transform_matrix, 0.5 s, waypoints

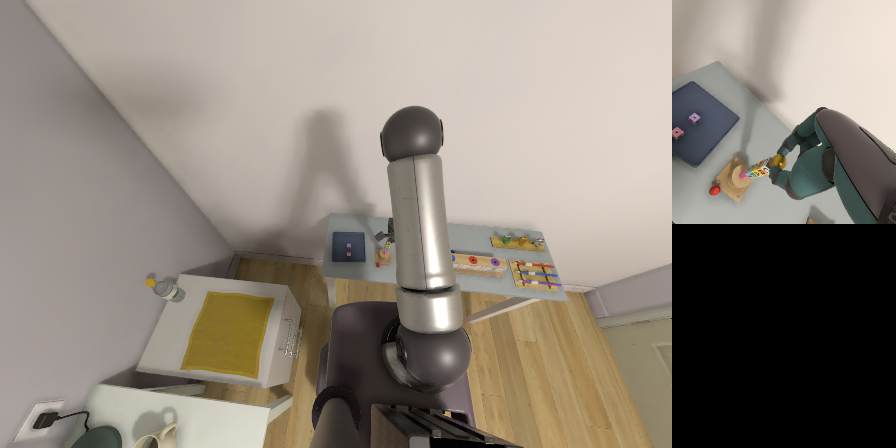R 463 -12 189, -1 0 -100, 99 16 -1, 6, tips 16 31 124, 16 60 125, 7 45 63, -10 43 55, -22 42 51. Base. Head 5 59. Camera 10 160 998, 52 5 -85, 9 -100 0
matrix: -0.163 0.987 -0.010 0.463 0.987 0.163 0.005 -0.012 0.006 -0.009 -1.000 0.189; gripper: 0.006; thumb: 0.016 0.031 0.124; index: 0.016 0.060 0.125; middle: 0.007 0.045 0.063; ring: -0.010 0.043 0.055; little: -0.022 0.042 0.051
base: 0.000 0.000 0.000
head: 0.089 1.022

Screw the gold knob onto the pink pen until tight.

matrix: 0.519 0.855 0.002 0.461 0.855 -0.519 -0.001 -0.014 0.000 0.003 -1.000 0.189; gripper: 0.000; thumb: 0.018 0.050 0.118; index: 0.019 0.042 0.118
